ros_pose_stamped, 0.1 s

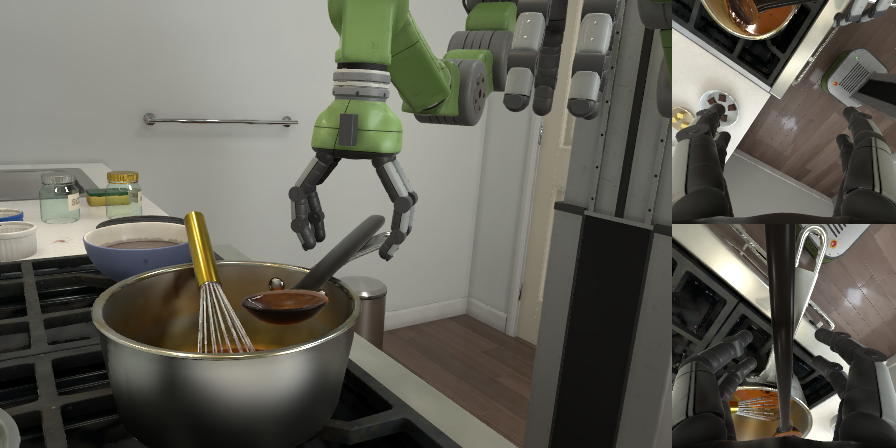R 573 91 125, 3 2 -100, -69 72 0, 69, tips 18 -43 147, 18 43 147, -18 43 147, -18 -43 147. L 551 320 284, 4 -1 -100, -83 -55 -3, 126, tips 18 74 147, 18 -74 147, -18 -74 147, -18 74 147. Camera 896 589 278, -51 -83 -23, -86 51 5
right_pose: {position: {x: 0.5726, y: 0.0912, z: 0.1252}, orientation: {x: -0.371, y: 0.928, z: 0.005, w: 0.016}}
right_gripper: {position: 0.0694}
right_thumb: {thumb_x: 0.0181, thumb_y: -0.0429, thumb_z: 0.1465}
right_index: {index_x: 0.0184, index_y: 0.0425, index_z: 0.1466}
right_middle: {middle_x: -0.0184, middle_y: 0.0426, middle_z: 0.1471}
right_ring: {ring_x: -0.0184, ring_y: -0.0425, ring_z: 0.1467}
left_pose: {position: {x: 0.5509, y: 0.3202, z: 0.2836}, orientation: {x: -0.881, y: 0.473, z: -0.020, w: 0.005}}
left_gripper: {position: 0.1261}
left_thumb: {thumb_x: 0.0184, thumb_y: 0.0740, thumb_z: 0.1466}
left_index: {index_x: 0.0184, index_y: -0.0741, index_z: 0.1465}
left_middle: {middle_x: -0.0184, middle_y: -0.0741, middle_z: 0.1465}
left_ring: {ring_x: -0.0184, ring_y: 0.0741, ring_z: 0.1465}

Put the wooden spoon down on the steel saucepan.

right_gripper: {position: 0.0697}
right_thumb: {thumb_x: 0.0181, thumb_y: -0.0431, thumb_z: 0.1465}
right_index: {index_x: 0.0184, index_y: 0.0429, index_z: 0.1467}
right_middle: {middle_x: -0.0184, middle_y: 0.0422, middle_z: 0.1470}
right_ring: {ring_x: -0.0184, ring_y: -0.0429, ring_z: 0.1467}
left_pose: {position: {x: 0.5509, y: 0.3203, z: 0.2836}, orientation: {x: -0.881, y: 0.473, z: -0.020, w: 0.006}}
